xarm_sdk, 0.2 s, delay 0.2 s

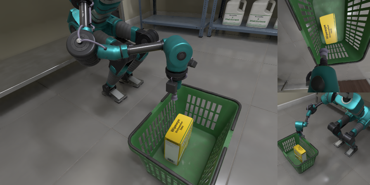R 539 -242 326, 0 -1 -100, 100 4 0, 40. Camera 720 -639 705, -52 59 -62, 79 60 -9
arm.set_servo_cartesian([539.3, -242.1, 326.2, -179.9, 0.3, 92.4])
arm.set_gripper_position(850)

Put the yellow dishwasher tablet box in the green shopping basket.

finish()
